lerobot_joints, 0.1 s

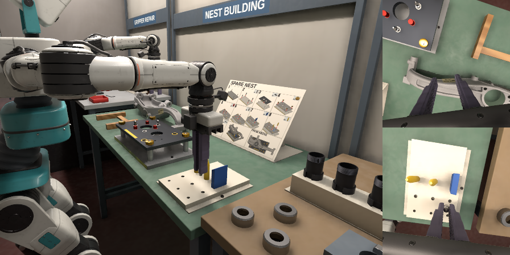R joints 103 78 -106 92 -88 86 9, 430 -493 74, 1 0 -100, 6 -100 0, 13. L joints 107 26 -102 63 -74 93 -116, 581 202 179, 0 0 -100, -48 88 0, 44. Torso joints 330. Base. Camera 98 -1013 384, 48 83 -30, 87 -50 0
{"right_j1.pos": 102.7, "right_j2.pos": 78.3, "right_j3.pos": -105.7, "right_j4.pos": 91.7, "right_j5.pos": -87.7, "right_j6.pos": 86.1, "right_j7.pos": 9.4, "right_grip.pos": 10, "left_j1.pos": 107.1, "left_j2.pos": 26.1, "left_j3.pos": -102.3, "left_j4.pos": 62.9, "left_j5.pos": -74.4, "left_j6.pos": 92.9, "left_j7.pos": -116.1, "left_grip.pos": 34, "t1.pos": 330.2, "forward.pos": 0.0, "left.pos": 0.0, "turn_left.pos": 0.0}

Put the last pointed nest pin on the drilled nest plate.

{"right_j1.pos": 106.9, "right_j2.pos": 76.2, "right_j3.pos": -107.2, "right_j4.pos": 97.4, "right_j5.pos": -86.2, "right_j6.pos": 88.5, "right_j7.pos": 17.0, "right_grip.pos": 0, "left_j1.pos": 107.1, "left_j2.pos": 26.1, "left_j3.pos": -102.3, "left_j4.pos": 62.8, "left_j5.pos": -74.4, "left_j6.pos": 92.8, "left_j7.pos": -116.1, "left_grip.pos": 34, "t1.pos": 330.2, "forward.pos": -0.1, "left.pos": 0.1, "turn_left.pos": 0.0}
